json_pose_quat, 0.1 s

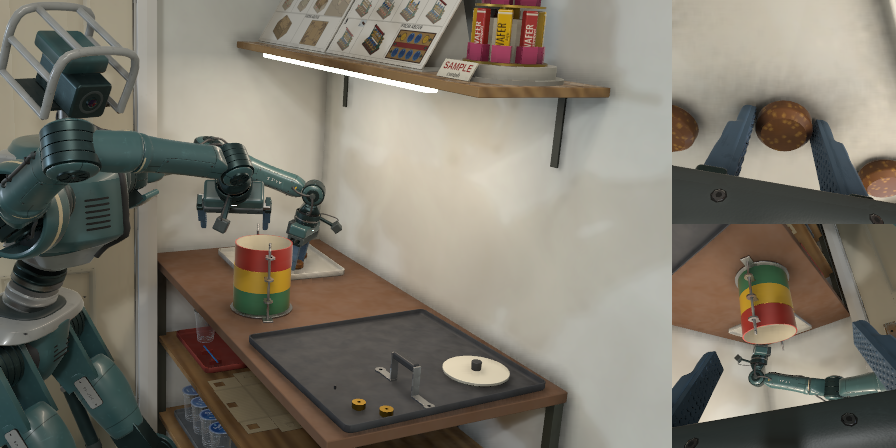R 399 -10 290, -22 68 -70, -95 -30 0, 110. L 362 609 19, -20 2 -98, -12 -99 1, 47. Base. Camera 941 -1549 725, -21 94 -26, 97 23 5
{"right": {"position": [0.399, -0.010, 0.290], "rotation": [0.230, -0.744, 0.544, 0.313], "gripper": 0.110}, "left": {"position": [0.362, 0.609, 0.019], "rotation": [0.003, -0.993, 0.060, 0.101], "gripper": 0.047}, "base": [0.000, 0.000, 0.000]}

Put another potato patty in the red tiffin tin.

{"left": {"position": [0.362, 0.608, 0.019], "rotation": [0.003, -0.993, 0.060, 0.100], "gripper": 0.044}}
